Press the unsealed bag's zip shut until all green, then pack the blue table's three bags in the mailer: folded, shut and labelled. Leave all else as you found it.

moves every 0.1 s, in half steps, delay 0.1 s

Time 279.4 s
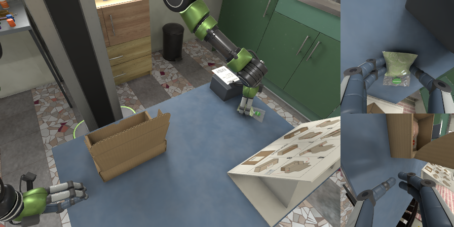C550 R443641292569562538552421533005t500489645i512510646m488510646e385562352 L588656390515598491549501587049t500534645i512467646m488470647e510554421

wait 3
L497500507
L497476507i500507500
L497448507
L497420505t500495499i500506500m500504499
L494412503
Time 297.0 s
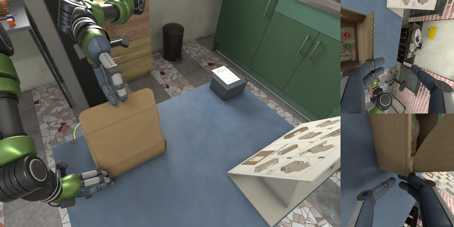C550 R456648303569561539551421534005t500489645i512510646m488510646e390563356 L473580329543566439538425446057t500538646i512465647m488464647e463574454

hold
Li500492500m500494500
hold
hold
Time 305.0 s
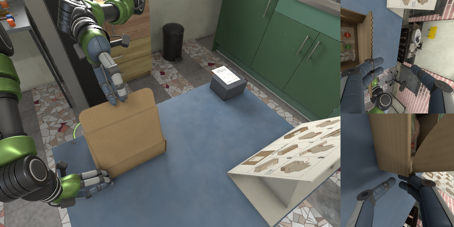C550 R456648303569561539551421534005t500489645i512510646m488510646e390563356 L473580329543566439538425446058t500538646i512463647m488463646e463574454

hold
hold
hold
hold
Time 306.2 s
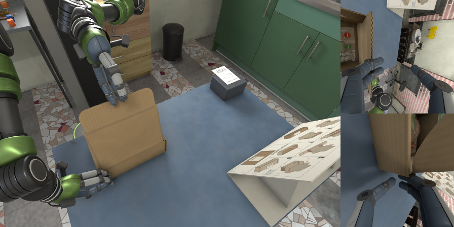C550 R456648303569561539551421534005t500489645i512510646m488510646e390563356 L473580329543566439538425446058t500538646i512463647m488463647e463574454

hold
Li500493500
Lm500496500
hold
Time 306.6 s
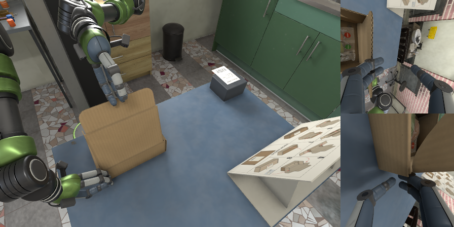C550 R456648303569561539551421534005t500489645i512510646m488510646e390563356 L473580329543566439538425446058t500538646i512463647m488463647e463574454

hold
hold
Lm500496500
hold
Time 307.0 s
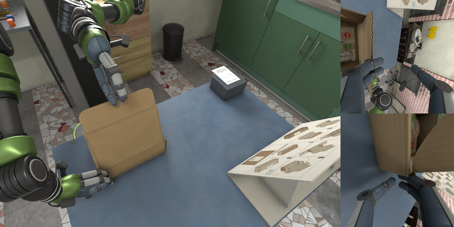C550 R456648303569561539551421534005t500489645i512510646m488510646e390563356 L473580329543566439538425446058t500538646i512463647m488463647e463574454

hold
hold
Lm500496500
hold
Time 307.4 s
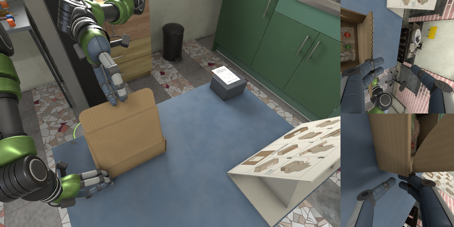C550 R456648303569561539551421534005t500489645i512510646m488510646e390563356 L473580329543566439538425446058t500538646i512463647m488463647e463574454

hold
hold
hold
hold
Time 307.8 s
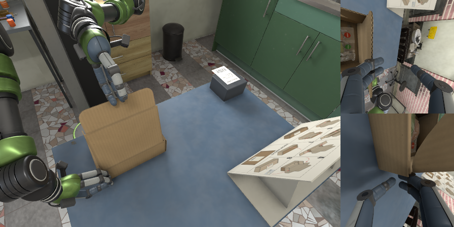C550 R456648303569561539551421534005t500489645i512510646m488510646e390563356 L473580329543566439538425446058t500538646i512463647m488463647e463574454

hold
hold
L499506506484498490500
L494502511472498480500
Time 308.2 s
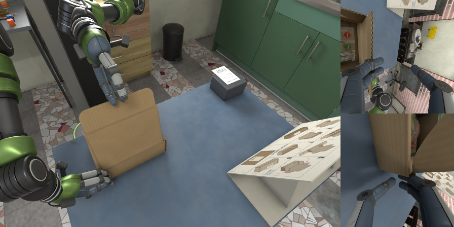C550 R456648303569561539551421534005t500489645i512510646m488510646e390563356 L473580329543566439538425446058t500538646i512463647m488463647e463574454

L489498518461500472500
L489498518459500470500
L487498520456500469500
L487500520457500471500
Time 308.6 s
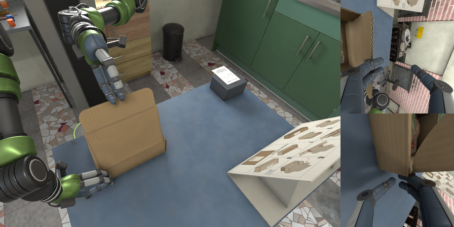C550 R456648303569561539551421534005t500489645i512510646m488510646e390563356 L472578331551549429529413460058t500538646i512463647m488463646e464574459

L487504520461502472500
L488506516468502477500
L492508511479500483500m500495500
L495508507489500492500
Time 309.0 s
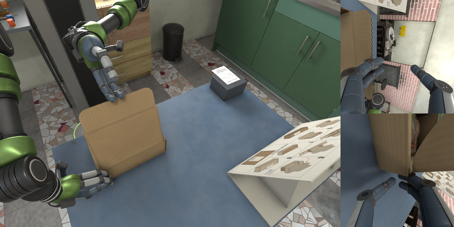C550 R456648303569561539551421534005t500489645i512510646m488510646e390563356 L470577333556524421514403480058t500538646i512463647m488464647e466573462

L499510504
L500512502
L502512498502500502500
L503512495m500493501
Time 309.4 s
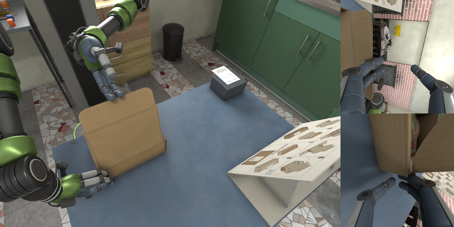C550 R456648303569561539551421534005t500489645i512510646m488510646e390563356 L469577335557518420511402485057t500538646i512464647m488465646e466573462

L503512495504500501500m500492501
L504512497502500502500i500491500m500491501
Li500490501m500489501
Li500489501
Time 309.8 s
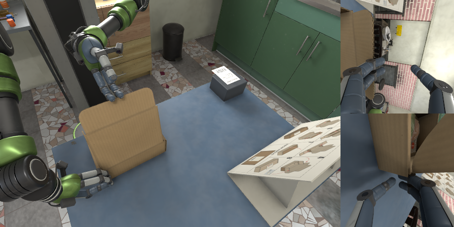C550 R456648304569561539551421534005t500489645i512510646m488510646e390563356 L469578334557521420512402483055t500538646i512466647m488467646e466573462

Li500488501m500487501
Li500488500
Li500487500m500487500
Lm500486500
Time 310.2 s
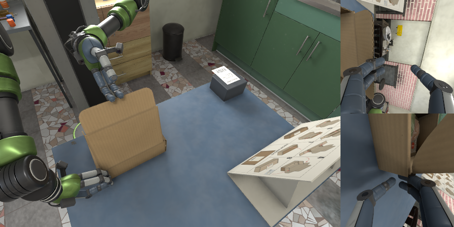C550 R456648304569561539551421534005t500489645i512510646m488510646e390563356 L469578334556521420512402483056t500538646i512465647m488466647e466573462

hold
Li500487500m500485500
hold
Li500486500m500485500
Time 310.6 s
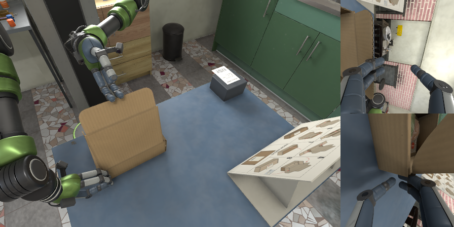C550 R456648304569561539551421534005t500489645i512510646m488510646e390563356 L469578334557521420512402483056t500538646i512465647m488465647e466573462

Lm500485500
Lm500484500
Li500486500
Li500486499m500484499
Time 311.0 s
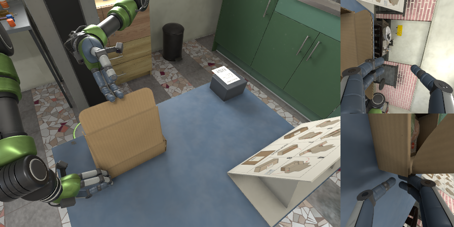C550 R456648304569561539551421534005t500489645i512510646m488510646e390563356 L469578334557521420512402483057t500538646i512464647m488465647e466573462

hold
Lm500484499
hold
hold
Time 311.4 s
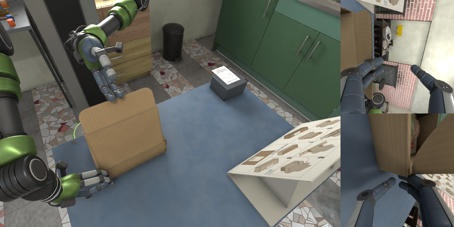C550 R456648304569561539551421534005t500489645i512510646m488510646e390563356 L469578334557521420512402483058t500538646i512463646m488464646e466573462

hold
hold
Li500488500m500484500
hold
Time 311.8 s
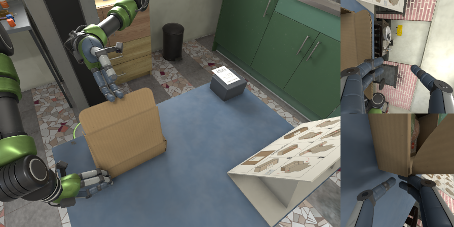C550 R456648304569561539551421534005t500489645i512510646m488510646e390563356 L469578334556521420512402483058t500538646i512462646m488463646e466573462

hold
Li500488501
Lm500484501
hold
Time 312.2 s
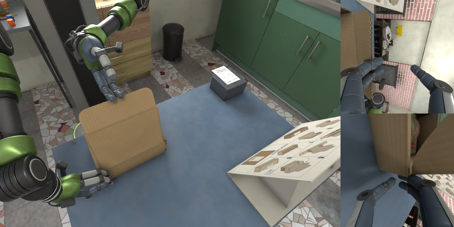C550 R456648304569561539551421534005t500489645i512510646m488510646e390563356 L469578334556521420512402483059t500538646i512462646m488463646e466573462

hold
Li500489500m500485500
hold
Li500490500
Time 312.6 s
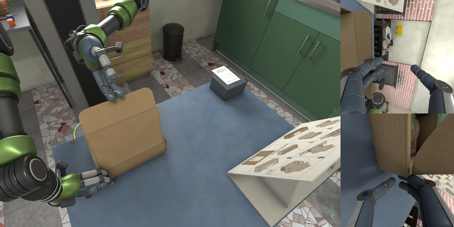C550 R456648304569561539551421534005t500489645i512510646m488510646e390563356 L469578334556521420512402483059t500538646i512462647m488463647e466573462

hold
hold
hold
hold
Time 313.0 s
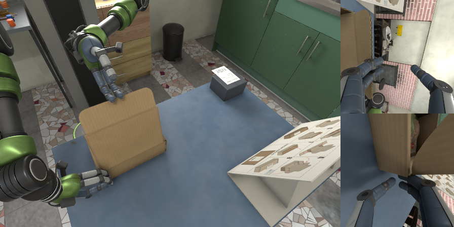C550 R456648304569561539551421534005t500489645i512510646m488510646e390563356 L469578334556521420512402483059t500538646i512462647m488463647e466573462

Li500491500
Lm500486499
hold
hold
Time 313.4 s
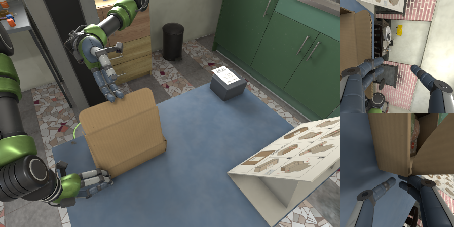C550 R456648304569561539551421534005t500489645i512510646m488510646e390563356 L469578334556521420512402483059t500538646i512462647m488463647e466573462

hold
hold
hold
hold
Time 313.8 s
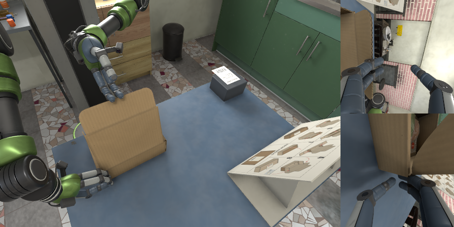C550 R456648304569561539551421534005t500489645i512510646m488510646e390563356 L469578334557521420512402483058t500538646i512463647m488464647e466573462

Lm500484500
hold
hold
Li500491500
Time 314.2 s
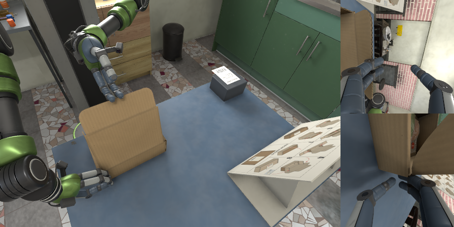C550 R456648304569561539551421534005t500489645i512510646m488510646e390563356 L469578334557521420512402483058t500538646i512463647m488464647e466573462

Lm500484499
hold
hold
hold
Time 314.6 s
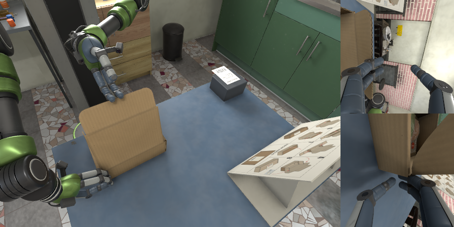C550 R456648304569561539551421534005t500489645i512510646m488510646e390563356 L469578334557521420512402483058t500538646i512463647m488464646e466573462

Lm500483500
hold
hold
hold
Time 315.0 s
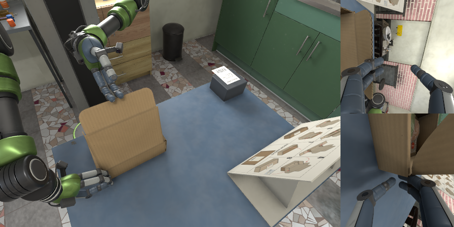C550 R456648304569561539551421534005t500489645i512510646m488510646e390563356 L469578334557521420512402483058t500538646i512463647m488464646e466573462

hold
Lm500483500
hold
hold
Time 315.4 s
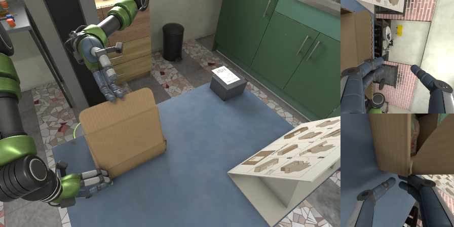C550 R456648304569561539551421534005t500489645i512510646m488510646e390563356 L469578334557521420512402483058t500538646i512463647m488464647e466573462

hold
hold
Lm500482500
hold
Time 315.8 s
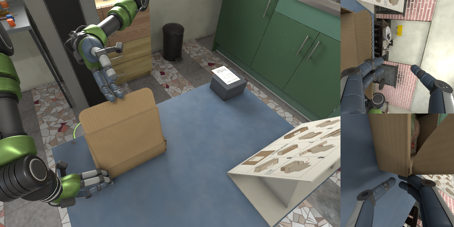C550 R456648304569561539551421534005t500489645i512510646m488510646e390563356 L469578334557521420512402483058t500538646i512463647m488464647e466573462

hold
hold
hold
hold
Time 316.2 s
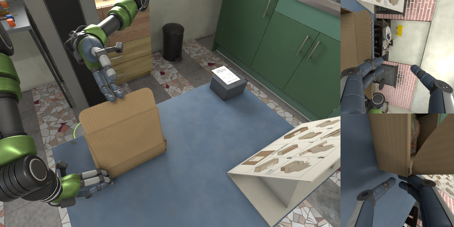C550 R456648304569561539551421534005t500489645i512510646m488510646e390563356 L469578334556521420512402483058t500538646i512463647m488463647e466573462

hold
hold
hold
hold
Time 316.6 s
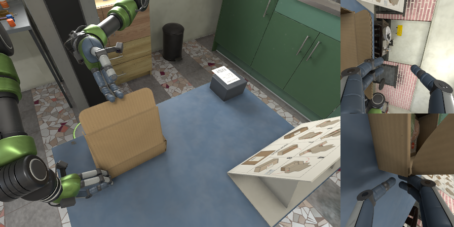C550 R456648304569561539551421534005t500489645i512510646m488510646e390563356 L469578334556521420512402483058t500538646i512463647m488463647e466573462

Li500492501
hold
hold
hold
